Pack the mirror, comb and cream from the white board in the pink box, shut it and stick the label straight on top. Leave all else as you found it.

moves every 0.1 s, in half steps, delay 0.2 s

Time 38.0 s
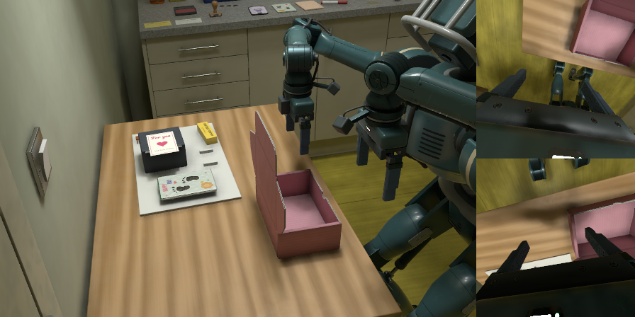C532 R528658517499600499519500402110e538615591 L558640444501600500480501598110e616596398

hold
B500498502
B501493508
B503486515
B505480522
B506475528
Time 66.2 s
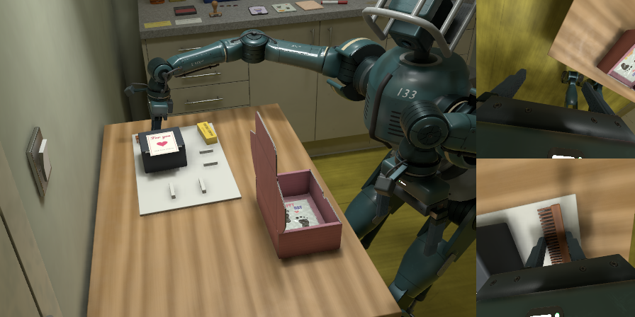C532 R424687582480598495474500597039e503630616 L566651419501600500455501589110e639614420

R547418452500484500500
R559418441499480498500
R563418435499476498500
R565418433499476498500
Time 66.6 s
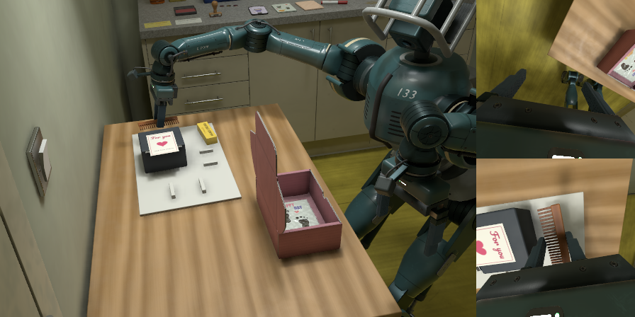C532 R431671575480598493466500594039e506622618 L566651419501600500455501589110e639614420

R567418432500476500500
R567418432500476500500
R565418435499476498500e512456476
R565420435499476498500
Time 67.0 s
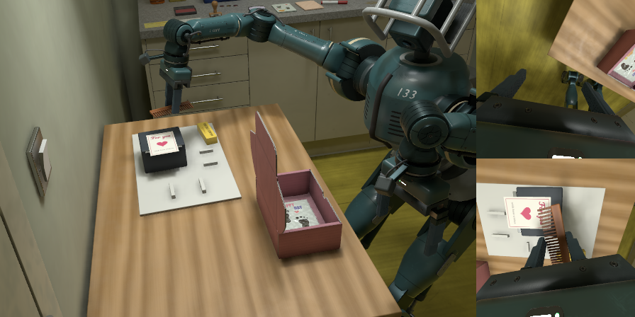C532 R446653561481598490450500587039e509614618 L566651419501600500455501589110e639614420

R567420432500476500500
R567420434500478500500
R568420436499478498500
R571424439499476498500
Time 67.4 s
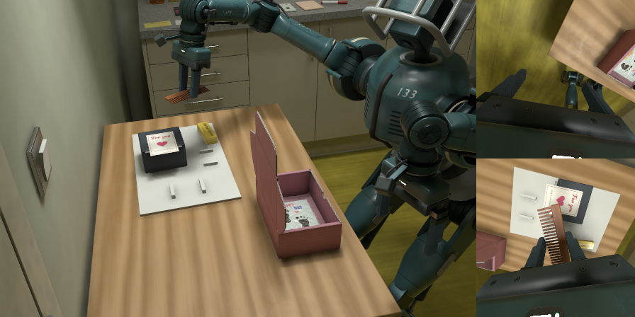C532 R460635547484598487435500576039e511605611 L566651419501600500455501589110e639614420

R579436454500476500500
R589452470500476500500
R601470491499476498500e523478523
R612486507499476498500
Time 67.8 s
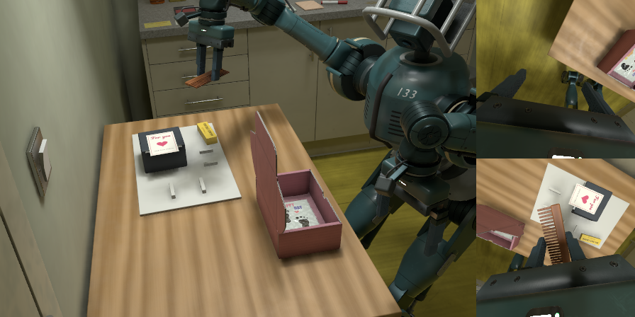C532 R476619534486598484423499563039e514597603 L566651419501600500455501589110e639614420

R619494518499476498500
R619500520499478498500
R611508511499478498500
R599518498499476498500
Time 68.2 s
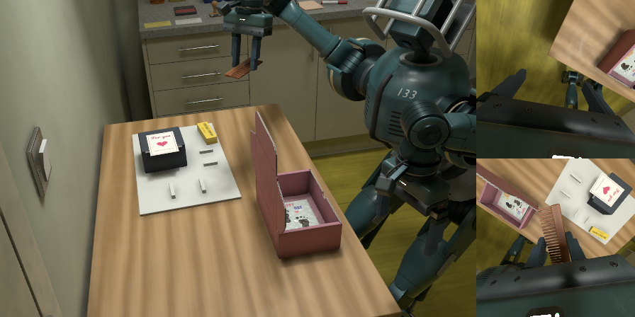C532 R500615535489598482412499548039e519594611 L566651419501600500455500589110e639614420

R576536473499476498500e502496493
R550552449499476498500
R530568428499476498500
R516578413500476500500
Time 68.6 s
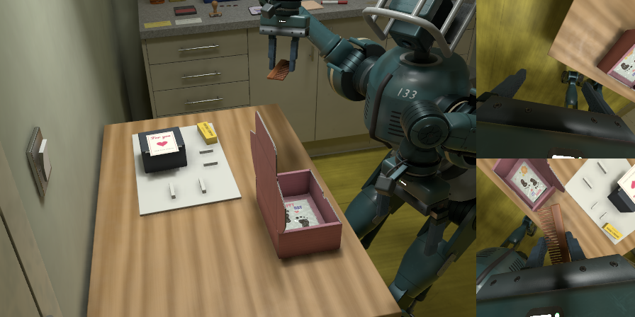C532 R521619534493598480405499532039e520593614 L566651419501600500455501589110e639614420

R508582409500476500500
R508582407498476501500
R505582405498476501500e481522416
R505582405498476501500e487526412
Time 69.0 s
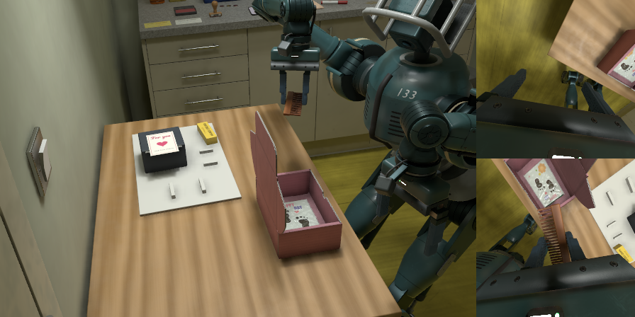C532 R526635516497598480401500514039e515595600 L566651419501600500455501589110e639614420

R508582407498478499500e491534411
R507582409500478500500
R504572416498478501500
R503562429498482501500
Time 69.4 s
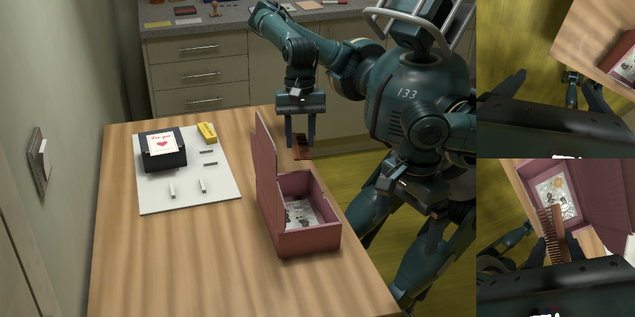C532 R528652496501598480400500496039e512601580 L566651419501600500455501589110e639614420

R503544449498488501500
R502528468498492501500
R500512485
R498504494
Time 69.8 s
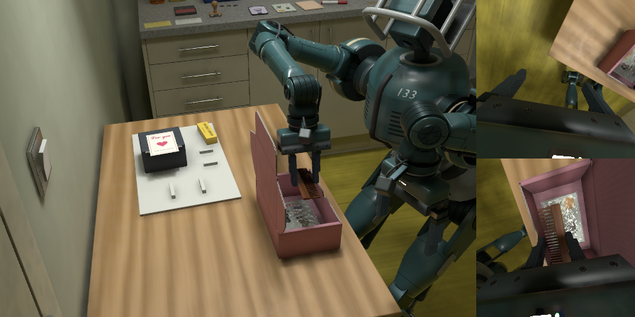C532 R529666481504598480401500483039e513610565 L566651419501600500455501589110e639614420

hold
R498500501
hold
hold
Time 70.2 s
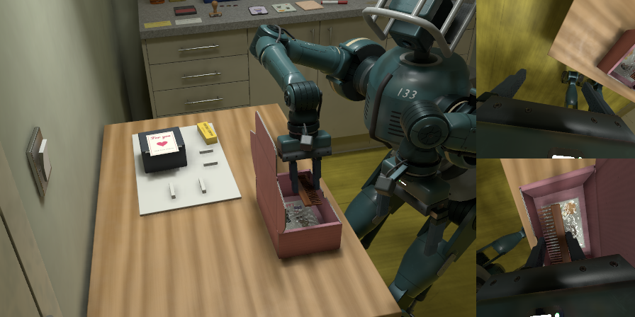C532 R529667479504598479402500481039e513611563 L566651419501600500455501589110e639614420

R501508502
R501518502
R501536502
R500550500
R502558499
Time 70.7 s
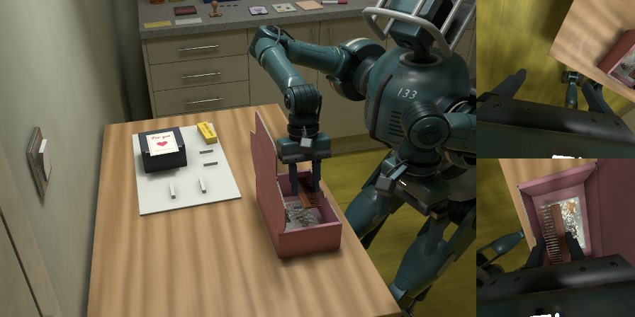C532 R529670479504598479402500481039e512612564 L566651419501600500455501589110e639614420

R502558499
R500550500
R501538502
R500524500
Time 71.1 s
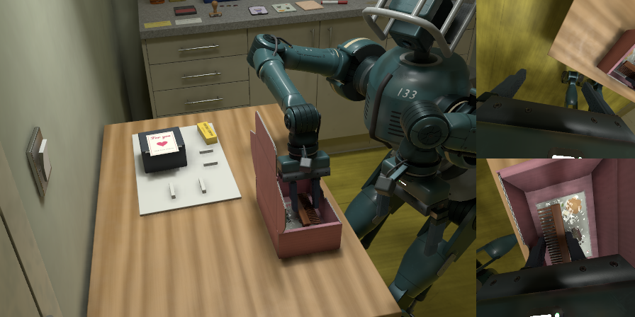C532 R530683479504598479402500481039e511617562 L566651419501600500455501589110e639614420

R500512500500500500510
R500506500500500500507
hold
hold
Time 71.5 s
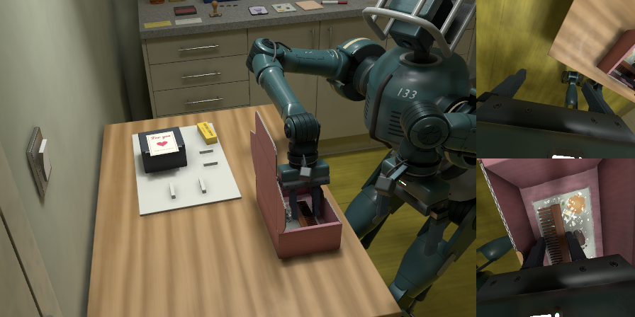C532 R530687479504598479402500481045e510620562 L566651419501600500455501589110e639614420

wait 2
R498494501
R498486501
R500472500
R500456500
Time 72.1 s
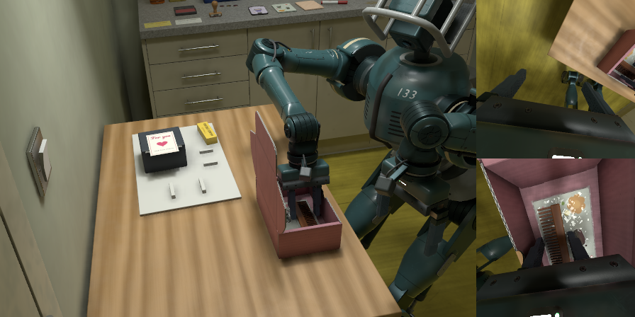C532 R529687479504598479402500481046e510620562 L566651419501600500455501589110e639614420

R500438500
R500428506502498501506e511462509
R496432524e506462523
R489442544504498501500e498468540
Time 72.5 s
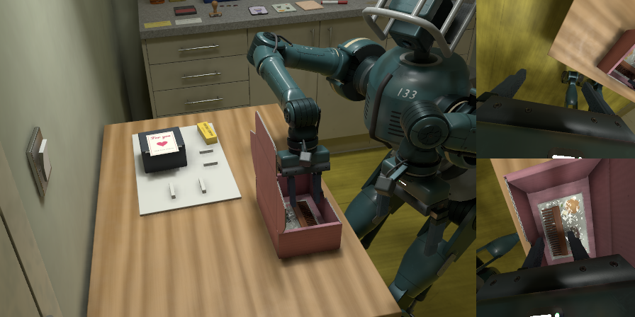C532 R529676479504598479402500481047e511616563 L566651419501600500455501589110e639614420

R485460575506498500500
R480474596509496502500
R477486614511496503500
R475492623513496503500
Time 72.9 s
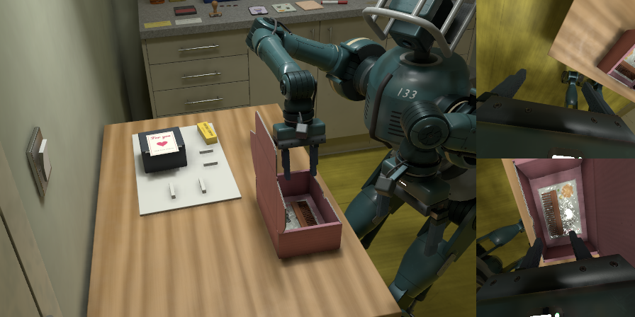C532 R527665492503599483402499479052e511609572 L566651419501600500455500589110e639614420

R474494625513496503500e495496603
R474496625513494503500e501500603
R466498621513494503500e504508600
R457500615513496503500e507516595
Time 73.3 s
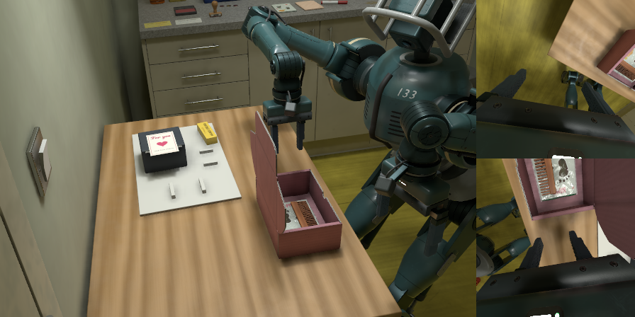C532 R521663518501600491403499476052e508607594 L566651419501600500455500589110e639614420

R443504604513496503500e510522584
R429510598513494503500e510528574
R415514591513494503500e508532562
R407518585513496503500e510528551
